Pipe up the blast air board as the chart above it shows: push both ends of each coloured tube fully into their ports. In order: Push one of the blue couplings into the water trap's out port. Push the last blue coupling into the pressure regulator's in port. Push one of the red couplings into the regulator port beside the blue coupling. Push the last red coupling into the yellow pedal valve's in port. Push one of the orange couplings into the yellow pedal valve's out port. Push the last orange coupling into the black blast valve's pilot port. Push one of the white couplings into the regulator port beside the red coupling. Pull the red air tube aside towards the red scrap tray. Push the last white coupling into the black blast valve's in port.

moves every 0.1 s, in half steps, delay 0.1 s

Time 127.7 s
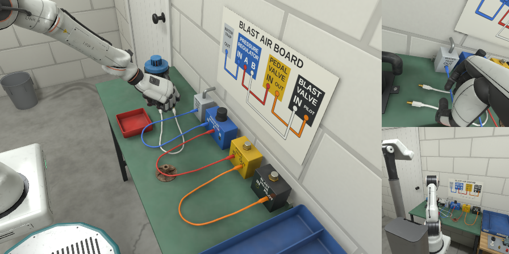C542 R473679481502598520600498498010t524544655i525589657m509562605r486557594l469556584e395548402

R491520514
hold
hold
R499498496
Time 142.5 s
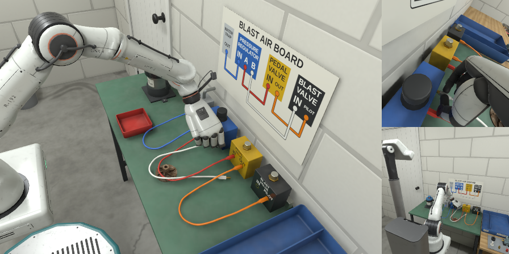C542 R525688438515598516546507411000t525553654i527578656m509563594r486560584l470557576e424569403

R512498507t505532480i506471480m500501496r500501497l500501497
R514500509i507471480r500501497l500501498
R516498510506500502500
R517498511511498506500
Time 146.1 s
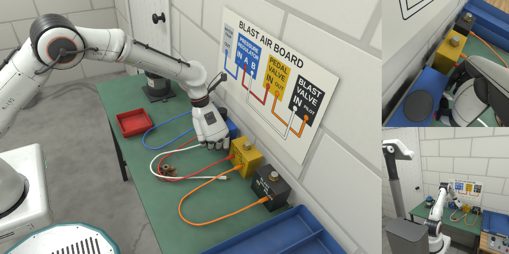C542 R527688440506594534544528415008t524545655i525588657m509561604r486557592l470555581e427568398

R497490497m500501501l501500502
R491484497496502492500l500501502
R484478496490504486500m500500501
R478470496488506481500
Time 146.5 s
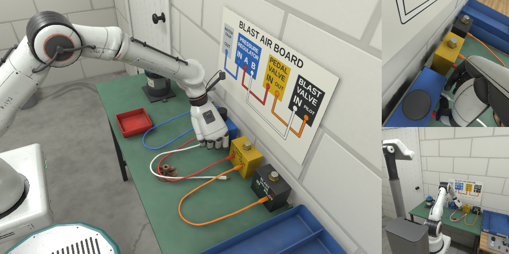C542 R526686439510594532545525414008t524545655i525588657m509562605r486557594l470555584e426567398

R475468493487506478500
R473468492489506479500
R477472494489504483500
R487484495493502491500
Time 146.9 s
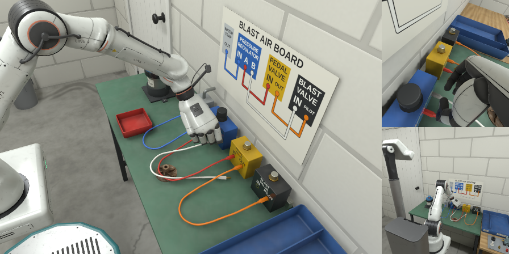C542 R522679437525594523544510411008t524545655i525588657m509561605r486557594l470555584e418561399

R494494498
hold
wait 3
R499500497
R497500497
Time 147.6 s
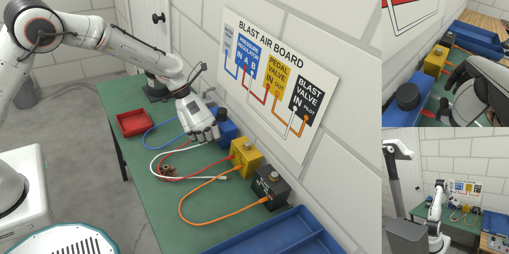C542 R521678437528594521543507410008t524545655i525588657m509561605r486557594l470555584e416560399

hold
R499498497
hold
hold
R480480484500502500500i500500499
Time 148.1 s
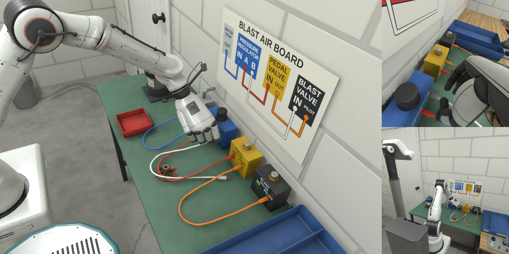C542 R521678437528594521543507410008t524545655i525588657m509561605r486557594l470555584e416559399

R458464470
R442454455500504500500
R433458444497506501500
R430464436497508501500
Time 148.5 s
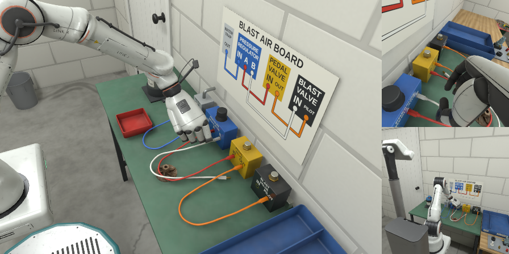C542 R512671430528594520541507409008t524545655i525588656m509561605r486557594l470555584e410552395

R427472433497510503500
R427482431497510503500
R430490430497510503500
R429496427496512505500
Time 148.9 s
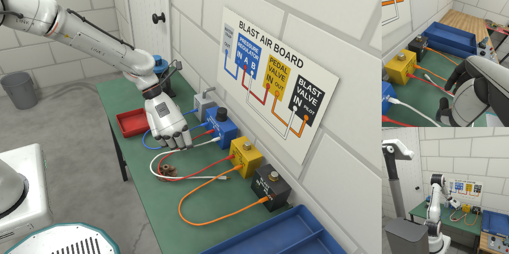C542 R496666415529594517536506407008t524545655i525588656m509561605r486557594l470555584e398543386

R429502427494512504500
R431512428492512505500
R435520434491512507500
R451528448493510508500
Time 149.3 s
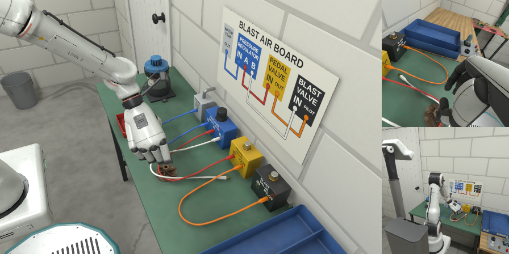C542 R481667400528595511527503404008t524545655i525588656m509561605r486557594l470555584e389538378

R469530467493506508500
R487520484
R496506494497502503500
hold
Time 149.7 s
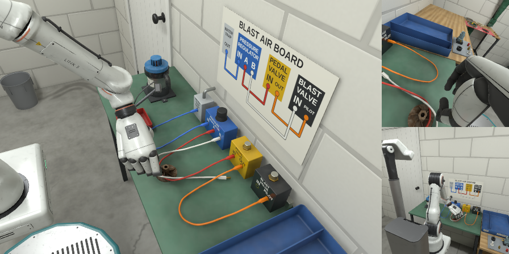C542 R476672394524597506524500403008t524545655i525588656m509561605r486557594l470555584e389538378

R498498499
R498500499
hold
R500500500
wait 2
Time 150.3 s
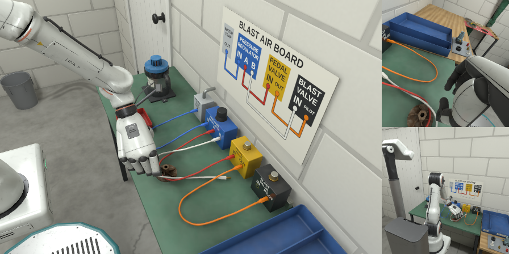C542 R476672394524597506523500403008t524545655i525588656m509561605r486557594l470555584e390538378

hold
R495496507503510499500
R491492514505520498500t501502499i500499500m500500498r500500498l500500499
R489490519505528498500i500498500m500501500r499500500l501500500
R486494520504532499500i500499500r500501500
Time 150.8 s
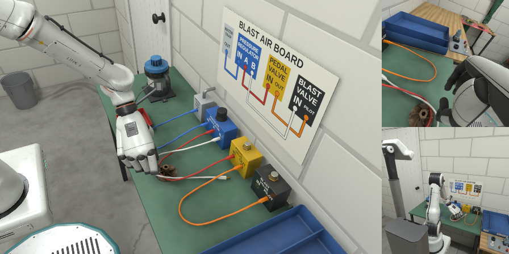C542 R475672395525597505516501401008t524546655i525588656m509561605r486557593l470555584e390539379

R485498522504534499500m500500499r500501499l500501499
R487500523504534499500t500501500i500498500m500500501r500500501l500500501
R488502521504534501500t499500500i500499500m499500500r500499500l500500501
R488502521504536501500t500501500i500499500m500500498r500500498l501500499
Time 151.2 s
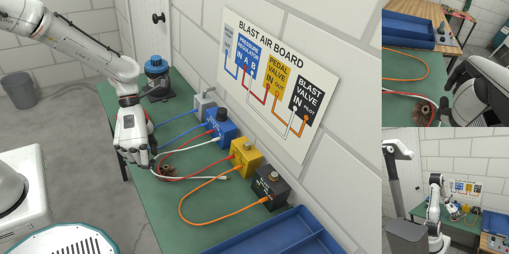C542 R472671400527596502491504400006t525547654i525587656m509562604r486557593l470556584e393541384

R488504521504534501500t500499500m500500501r500501500l501500500
R489506519504534501500t500501500i500499500m500500499r500500499l500500499
R489506519503534503500i500498500m500500502r500500502l500500501
R491508520502534505500m500501500r500499500l500500499
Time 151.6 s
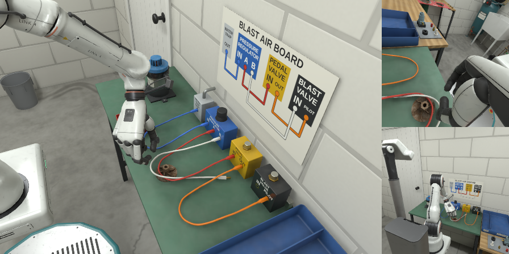C542 R470672405527596496465506407005t524547654i525586657m509562604r486557593l470556584e399544389

R491510518502534505500m500500498r500500498l500500498
R491514518502534505500m500500501r499500500l500500501
R491518518500534506500r500500502
R491524518500532506500r500500502
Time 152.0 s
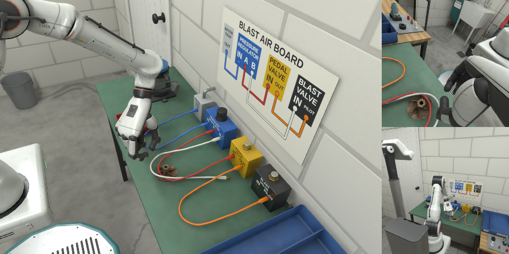C542 R467674409522597490441505419003t524548654i525584657m509562603r486557592l469556583e405549393

R493528512500522506500
R495528507498512506500
R497520503
R497506501
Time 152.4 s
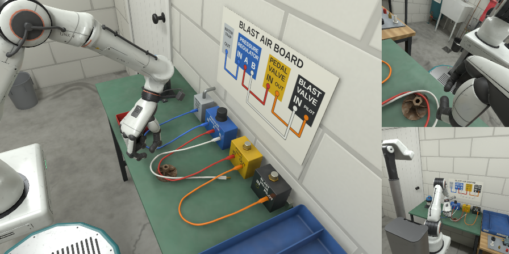C542 R466680412515598485428500431003t524548654i525584657m509562605r486557594l469556585e413556398

hold
hold
hold
hold
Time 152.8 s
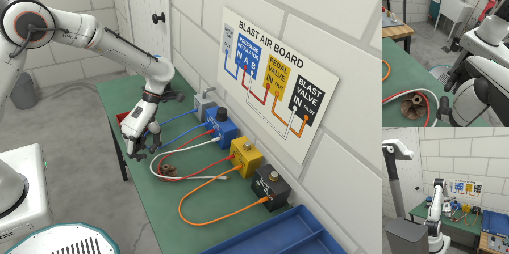C542 R465681413515598485428500431003t524548654i525584657m509562605r486557594l469556585e413556398

hold
R499498496
hold
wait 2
R504512484
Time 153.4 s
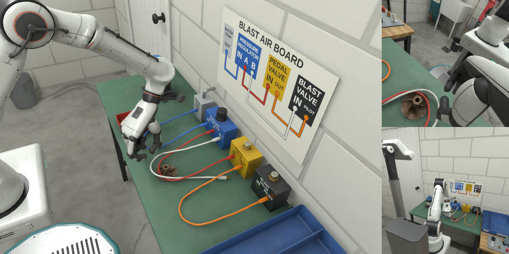C542 R466681413515598485428500431003t524548654i525584657m509562605r486557594l469556585e413556398

R508526471
R509536469
R507536475
R504532482
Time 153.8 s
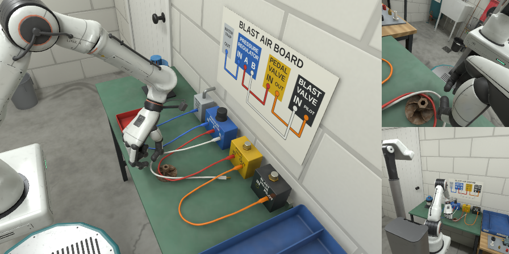C542 R467687408514598485428500431003t524548654i525584657m509562605r486557594l469556585e415558398

R501528492
R498522495
R499518497
hold
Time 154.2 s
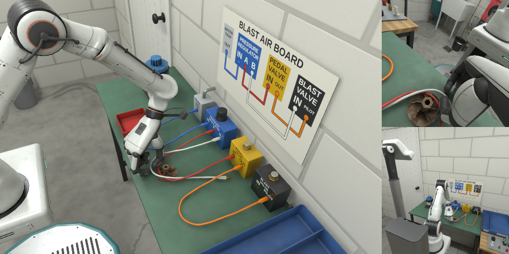C542 R468693406515598485428500431003t524548654i525584657m509562605r486557594l469556585e418561399

hold
R498498499
hold
R499500497
hold
Rt500504500i500495500
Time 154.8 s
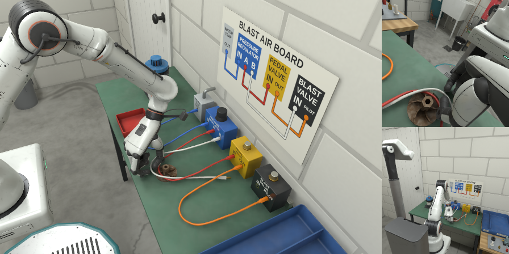C542 R468694406515598485428500431003t524548654i525584657m509562605r486557594l469556585e419561399

hold
Rt500504500i501495500
Rt500503501i501495500
Rt500503501i501495500
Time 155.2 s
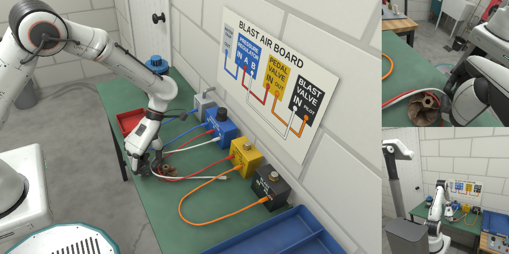C542 R468694406515598485428500431000t524553654i526580657m509562605r486557594l469556585e419561399

Rt500504500i500494500
Rt500505500i500494499
Rt500501499i500497498
Rt501505497i501494496m500500499r500500499l501500499
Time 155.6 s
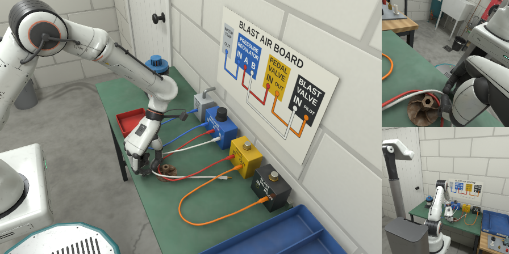C542 R468694406515598485428500431000t524554656i526577659m509562605r486557594l469556585e419561399

Rt502509495i502491494m500500496r500500496l501500496
Rt502512495i502488494m500500495
Rm500500495r500500496l501501496
Rm500500495r500500496l501501496
